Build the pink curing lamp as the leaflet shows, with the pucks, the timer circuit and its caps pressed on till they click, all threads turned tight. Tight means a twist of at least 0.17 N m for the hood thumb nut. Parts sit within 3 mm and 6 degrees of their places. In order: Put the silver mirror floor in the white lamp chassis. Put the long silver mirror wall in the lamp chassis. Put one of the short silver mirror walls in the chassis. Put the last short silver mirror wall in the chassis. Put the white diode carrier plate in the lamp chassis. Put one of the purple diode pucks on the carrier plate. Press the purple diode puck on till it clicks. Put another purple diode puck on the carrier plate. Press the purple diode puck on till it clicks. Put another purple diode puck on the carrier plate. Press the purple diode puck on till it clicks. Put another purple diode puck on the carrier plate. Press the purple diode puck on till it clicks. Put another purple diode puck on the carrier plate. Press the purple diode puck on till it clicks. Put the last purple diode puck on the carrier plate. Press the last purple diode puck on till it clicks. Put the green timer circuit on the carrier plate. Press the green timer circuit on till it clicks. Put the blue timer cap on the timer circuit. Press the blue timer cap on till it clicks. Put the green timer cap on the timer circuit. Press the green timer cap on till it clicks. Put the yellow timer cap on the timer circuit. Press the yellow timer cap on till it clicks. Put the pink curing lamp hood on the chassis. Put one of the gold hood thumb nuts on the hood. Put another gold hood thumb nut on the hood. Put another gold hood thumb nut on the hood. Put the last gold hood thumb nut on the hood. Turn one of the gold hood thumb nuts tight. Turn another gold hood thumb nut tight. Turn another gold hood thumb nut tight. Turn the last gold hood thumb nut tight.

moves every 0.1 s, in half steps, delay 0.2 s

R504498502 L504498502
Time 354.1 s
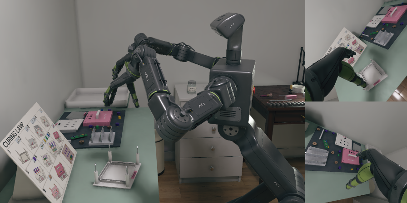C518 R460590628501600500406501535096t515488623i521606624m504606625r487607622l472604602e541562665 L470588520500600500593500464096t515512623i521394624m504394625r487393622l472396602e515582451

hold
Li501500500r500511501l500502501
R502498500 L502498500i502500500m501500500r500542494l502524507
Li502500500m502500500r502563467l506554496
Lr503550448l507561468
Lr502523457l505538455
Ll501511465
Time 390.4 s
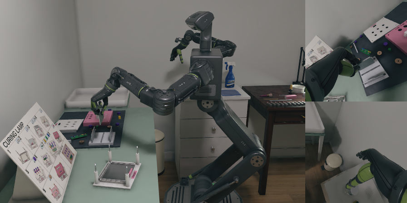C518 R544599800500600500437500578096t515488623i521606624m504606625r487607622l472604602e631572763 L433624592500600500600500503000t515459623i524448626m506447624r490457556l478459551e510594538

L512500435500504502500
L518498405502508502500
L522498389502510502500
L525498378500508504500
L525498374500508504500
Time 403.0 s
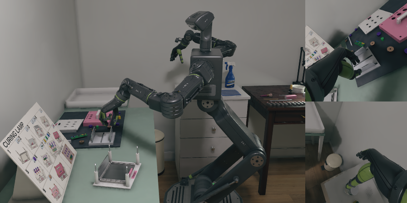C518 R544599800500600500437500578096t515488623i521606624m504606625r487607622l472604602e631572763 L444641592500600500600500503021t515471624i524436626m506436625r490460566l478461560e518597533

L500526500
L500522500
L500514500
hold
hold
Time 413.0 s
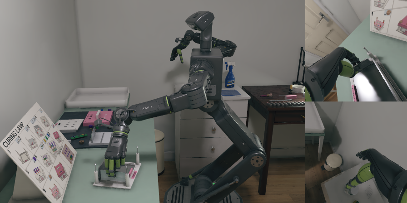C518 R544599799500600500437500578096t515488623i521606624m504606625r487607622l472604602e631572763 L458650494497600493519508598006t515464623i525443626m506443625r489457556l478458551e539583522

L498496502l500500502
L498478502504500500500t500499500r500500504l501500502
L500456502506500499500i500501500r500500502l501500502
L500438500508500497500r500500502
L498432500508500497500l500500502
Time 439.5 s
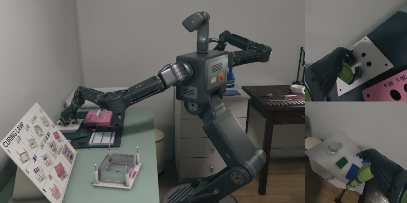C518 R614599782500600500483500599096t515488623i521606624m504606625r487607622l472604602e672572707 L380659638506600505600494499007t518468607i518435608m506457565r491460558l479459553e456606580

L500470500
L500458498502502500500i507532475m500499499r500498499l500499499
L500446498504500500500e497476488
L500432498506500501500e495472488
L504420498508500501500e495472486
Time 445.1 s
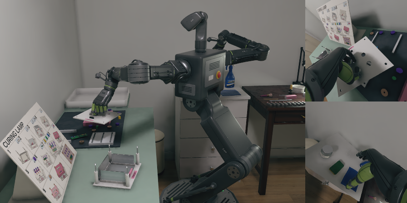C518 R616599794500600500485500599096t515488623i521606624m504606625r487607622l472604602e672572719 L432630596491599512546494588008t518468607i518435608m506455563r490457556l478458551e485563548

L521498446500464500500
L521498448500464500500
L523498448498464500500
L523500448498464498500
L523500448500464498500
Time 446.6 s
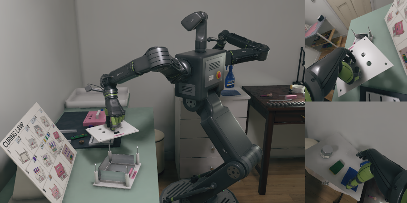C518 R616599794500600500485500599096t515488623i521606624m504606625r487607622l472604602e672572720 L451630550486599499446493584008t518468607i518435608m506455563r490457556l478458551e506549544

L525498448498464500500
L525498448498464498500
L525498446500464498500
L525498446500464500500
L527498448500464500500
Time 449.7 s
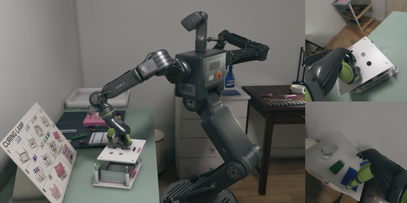C518 R616599794500600500485500599096t515488623i521606624m504606625r487607622l472604602e672572720 L461638515491599490404494527008t518468607i518435608m506455563r490457556l478458551e505554542

L489500493
hold
hold
L498496502
L498496502
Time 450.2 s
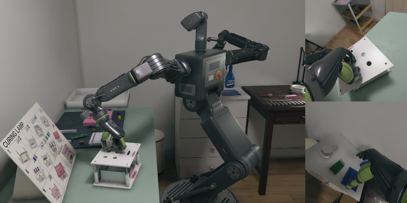C518 R616599794500600500485500599096t515488623i521606624m504606625r487607622l472604602e672572720 L457639512491599489404494526008t518468607i518435608m506455563r490457556l478458551e502556543

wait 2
L502498502
hold
L500498502500502500500
L500500502t502471478
L500506502
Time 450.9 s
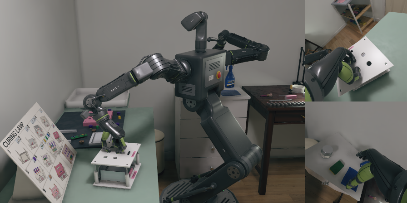C518 R616599794500600500485500599096t515488623i521606624m504606625r487607622l472604602e672572720 L457639512491599489404494526008t518468607i518435608m506455563r490457556l478458551e502556543

L500510502
L498510502
L498510502
hold
hold
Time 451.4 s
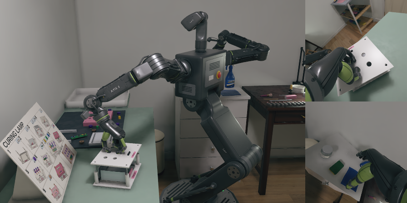C518 R616599795500600500485500599096t515488623i521606624m504606625r487607622l472604602e672572720 L457639512491599489404494527008t518468607i518435608m506455563r490457556l478458551e501557543

hold
L498506502500498502500
L498502502500494502500
hold
L498504504
L498504504500500502500
L496504502
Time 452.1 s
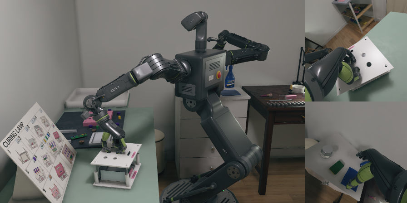C518 R616599794500600500485500599096t515488623i521606624m504606625r487607622l472604602e672572720 L457639512491599489403494524008t517468607i518435608m506455563r490457556l478458551e501557543

L498506500
hold
L500506500
L500508502
L500508504
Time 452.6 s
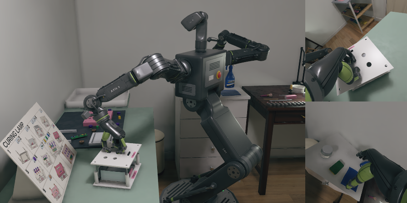C518 R616599795500600500485500599096t515488623i521606624m504606625r487607622l472604602e672572720 L457639512490599488403493524008t517468607i518435608m506455563r490457556l478458551e502557543

hold
L496508504
hold
L496510502
L498510500
hold
L498510502
hold
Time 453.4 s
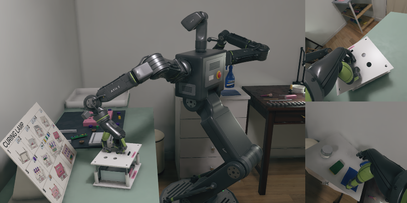C518 R616599795500600500485500599096t515488623i521606624m504606625r487607622l472604602e672572720 L457639512490599488403493524008t517468607i518435608m506455563r490457556l478458551e502557543

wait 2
L498500502
L498490504
L505486508
L515488515
L521490518500498500500
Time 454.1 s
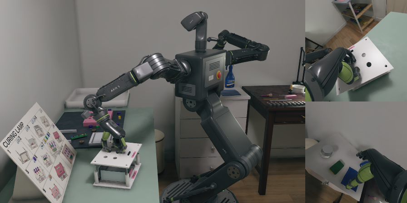C518 R615599794500600500485500599096t515488623i521606624m504606625r487607622l472604602e672572720 L458638512490599489403493524008t516467607i518435608m506455563r490457556l478458551e503555542

L521490518
L521490518500498500500
L521492518500498500500
L519492516500498500500e522494496
L515494513500498500500
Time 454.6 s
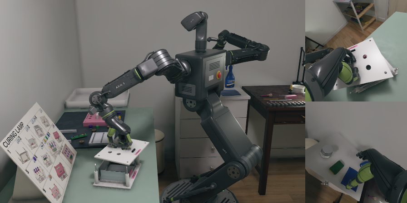C518 R616599794500600500485500599096t515488623i521606624m504606625r487607622l472604602e672572720 L464636516490599488403493523007t513467606i518434608m506455563r490457556l478458551e508552542

L509496511t508472478
L503496506
hold
hold
hold
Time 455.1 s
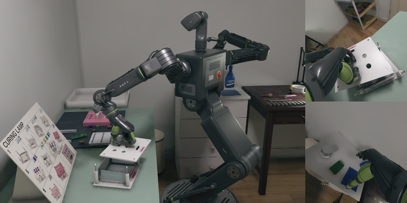C518 R616599794500600500485500599096t515488623i521606624m504606625r487607622l472604602e672572720 L466636518490599488403492522008t516467606i518434608m506455563r490457556l478458551e511551542

hold
hold
hold
hold
L489500493498500498500
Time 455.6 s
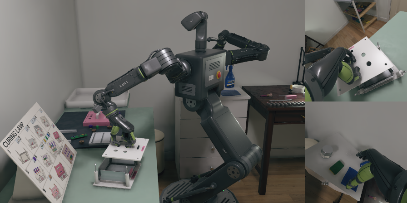C518 R616599794500600500485500599096t515488623i521606624m504606625r487607622l472604602e672572720 L466636518490599488403492522008t518467606i518434608m506455563r490457556l478458551e511551542

L475504484
L468508479500500496500
L468508477501500494500
L471506481500502496500
L477504486500502498500
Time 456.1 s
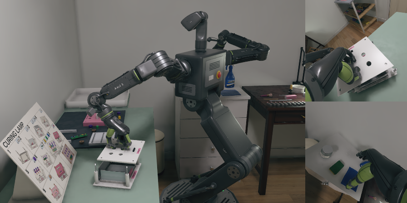C518 R616599794500600500485500599096t515488623i521606624m504606625r487607622l472604602e672572720 L460638514493599488403496522008t518467606i518434608m506455563r490457556l478458551e504555542

L487500493
hold
hold
L500496502
hold
hold
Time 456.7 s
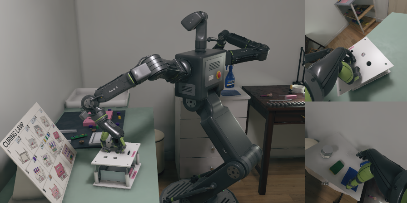C518 R616599794500600500485500599096t515488623i521606624m504606625r487607622l472604602e672572720 L457639511494599489403496523008t518467606i518434608m506455563r490457556l478458551e500557543

L500498502500502500500
L500500502500504500500
L500500502500504498500
hold
L500504502
L500510502
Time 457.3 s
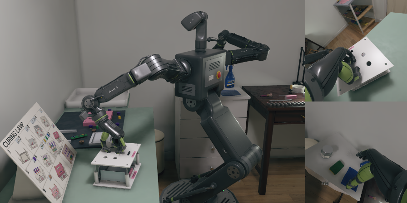C518 R616599794500600500485500599096t515488623i521606624m504606625r487607622l472604602e672572720 L457639511494599489403497525008t518467606i518434608m506455563r490457556l478458551e500557543

hold
L500502502
hold
hold
hold
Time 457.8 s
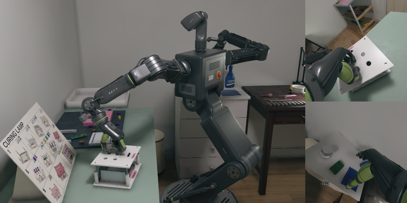C518 R616599794500600500485500599096t515488623i521606624m504606625r487607622l472604602e672572720 L457641511494599489403497525008t518467606i518434608m506455563r490457556l478458551e499558543

L500492502506500501500
L500488502512500499500
L500490504
L500496504
hold
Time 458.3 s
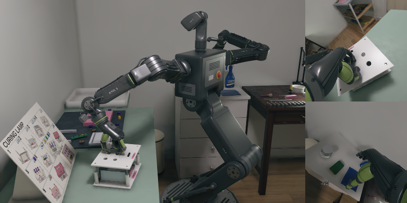C518 R616599794500600500485500599096t515488623i521606624m504606625r487607622l472604602e672572720 L457640511494600494403496525008t518467606i518434608m506455563r490457556l478458551e500558543

L498500502
L498500500
L500498498
L502498500
L504498504
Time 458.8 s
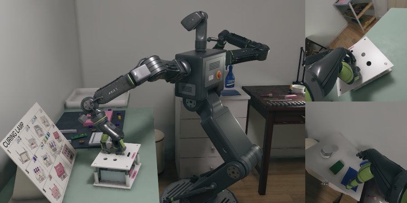C518 R616599794500600500485500599096t515488623i521606624m504606625r487607622l472604602e672572720 L457640511494600495403496525008t518467606i518434608m506455563r490457556l478458551e499559543

L501498506
hold
L498498504
L496498502
hold
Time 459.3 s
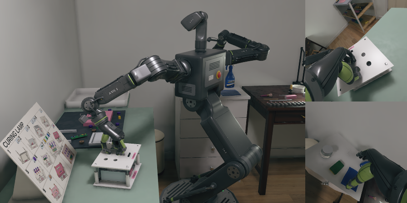C518 R616599794500600500485500599096t515488623i521606624m504606625r487607622l472604602e672572720 L457641512494600495403496525008t518467606i518434608m506455563r490457556l478458551e499558543

L500496500
L502498502
hold
hold
hold
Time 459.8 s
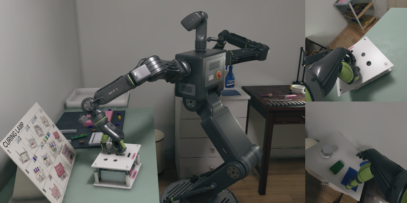C518 R616599794500600500485500599096t515488623i521606624m504606625r487607622l472604602e672572720 L457641511494600495403496525008t518467606i518434608m506455563r490457556l478458551e499559543

hold
L500486502
L502476504
L509480509
L517488515498500500500
L520490520496500500500
L520490520496500500500
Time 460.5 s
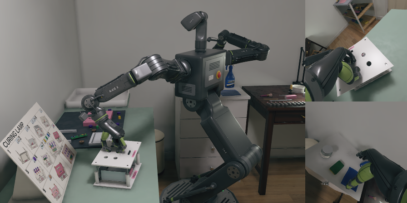C518 R615599794500600500485500599096t515488623i521606624m504606625r487607622l472604602e672572720 L458638512494600494403496525008t518467606i518434608m506455563r490457556l478458551e502556542

L518490520
L518490520498500500500
L519492518496500500500
L517492514496500500500
L509494509
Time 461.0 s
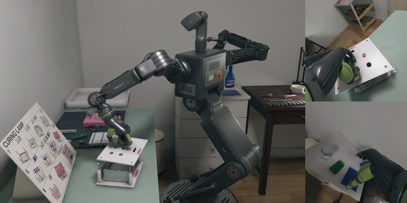C518 R616599794500600500485500599096t515488623i521606624m504606625r487607622l472604602e672572720 L464636517494599491403496526007t517467606i518434608m506455563r490457556l478458551e507552542

L504496504
hold
hold
hold
L500498504
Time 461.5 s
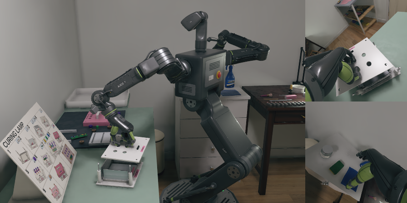C518 R616599794500600500485500599096t515488623i521606624m504606625r487607622l472604602e672572720 L466636518494599490403497526007t518467606i518434608m506455563r490457556l478458551e509551542

hold
hold
hold
L488500495498500500500
L479504488494500497500
L473508486494500497500
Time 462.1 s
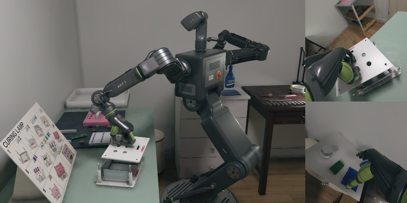C518 R616599794500600500485500599096t515488623i521606624m504606625r487607622l472604602e672572720 L466636518494599490403497525007t518467606i518434608m506455563r490457556l478458551e508551542

L471508485494500497500
L477506488494500497500
L483504490496500498500
hold
L496498500
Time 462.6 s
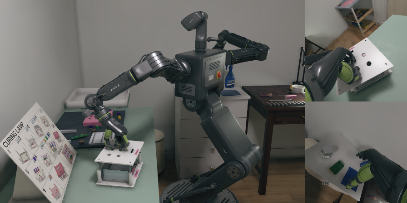C518 R615599794500600500485500599096t515488623i521606624m504606625r487607622l472604602e672572720 L459638514496599485403500525007t518467606i518434608m506455563r490457556l478458551e500555543

hold
L500498502498500500500
hold
hold
hold
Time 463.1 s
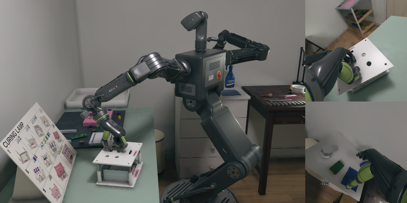C518 R616599794500600500485500599096t515488623i521606624m504606625r487607622l472604602e672572720 L459639513497599485403501525007t518467606i518434608m506455563r490457556l478458551e500556543

L502498502
L504498502
L504498502
hold
L500504502
L500510502
L498508504
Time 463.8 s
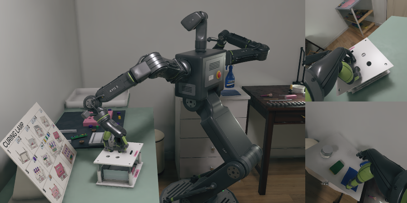C518 R616599794500600500485500599096t515488623i521606624m504606625r487607622l472604602e672572720 L460639513497599484403501525007t518467606i518434608m506455563r490457556l478458551e500556543

hold
hold
hold
hold
L500502504497500510500e519500494
L500500504493500515500
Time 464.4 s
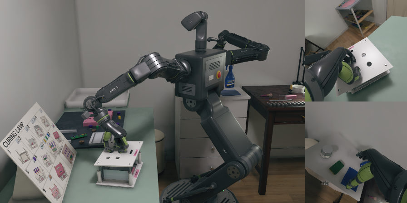C518 R616599794500600500485500599096t515488623i521606624m504606625r487607622l472604602e672572720 L460640513497599484403501525008t518467606i518434607m506455563r490457556l478458551e500556543

L500500504495500512500
L500502504
L496504504
hold
L498498500
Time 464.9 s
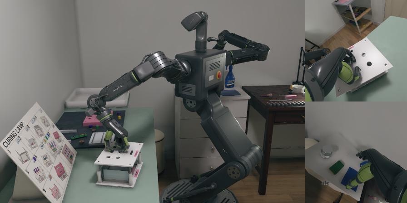C518 R616599794500600500485500599096t515488623i521606624m504606625r487607622l472604602e672572720 L460640513489598481403494525008t519467607i518434607m506455563r490457556l478458551e503555542

L502496498
hold
L502498502
L502498504
L500498504
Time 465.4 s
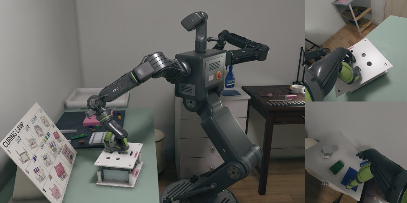C518 R616599794500600500485500599096t515488623i521606624m504606625r487607622l472604602e672572720 L459640513489598481403494525008t519467607i518434607m506455563r490457556l478458551e504555542

L498498504
L496500502
L498498500
L500498500
hold
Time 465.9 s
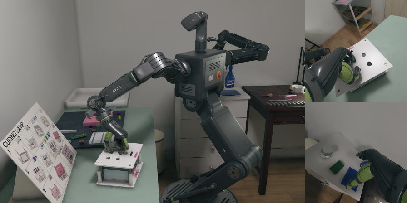C518 R616599794500600500485500599096t515488623i521606624m504606625r487607622l472604602e672572720 L459641513489598481403494525008t519467607i518434608m506455563r490457556l478458551e503555542

L502498502
hold
hold
hold
L500486502
L500476504498500500500
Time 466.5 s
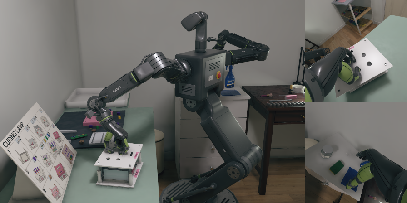C518 R616599794500600500485500599096t515488623i521606624m504606625r487607622l472604602e672572720 L459641513489598481403494525008t519467607i518434607m506455563r490457556l478458551e503555542

L507480509e508480505
L517488515e503466510
L519490518498502500500e485440529
L518490520e464424549
L518492522498502500500e468438547
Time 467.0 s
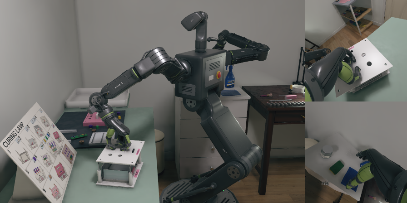C518 R616599794500600500485500599096t515488623i521606624m504606625r487607622l472604602e672572720 L463637515489597480404494526008t519467607i518434608m506455563r490457556l478458551e503547546

L518490520e483458533
L519490516e490466527
L517492514498502498500e486470527
L509494511e490484517
Le497494506
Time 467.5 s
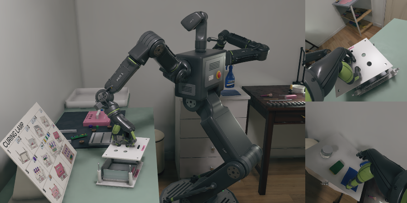C518 R616599794500600500485500599096t515488623i521606624m504606625r487607622l472604602e672572720 L468636519489597479404495527008t519467607i518434608m506455563r490457556l478458551e497534556

L500498502t501472478
hold
hold
hold
hold
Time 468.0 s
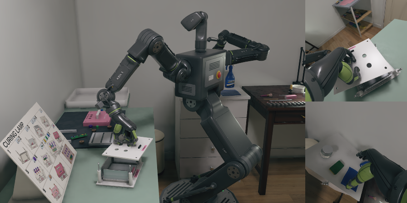C518 R616599794500600500485500599096t515488623i521606624m504606625r487607622l472604602e672572720 L469636520490597479404496527007t515467606i518434608m506455563r490457556l478458551e497533557

hold
hold
L492500497500494500500
L485502491498486500500e480512502
L477506484498480500500e470520503
L474506480498478500500e468526499
